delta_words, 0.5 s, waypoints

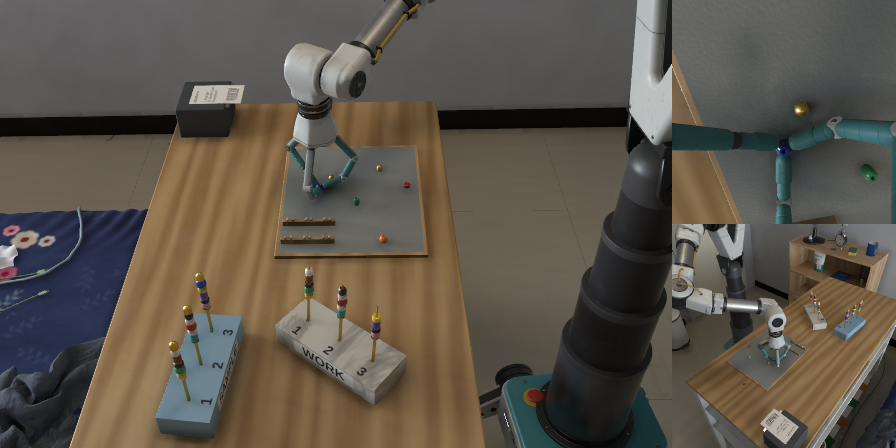R -65 938 1145, 1 100 0, 71 -1 -70, 11, tips 0 -12 168, 10 6 168, -10 6 168. Base. Camera 1729, -2 66 75, 100 4 0

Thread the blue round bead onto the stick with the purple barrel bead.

R right 1 up 8 near 5 tipaway 0 close 11t500501499i498499498m503499498
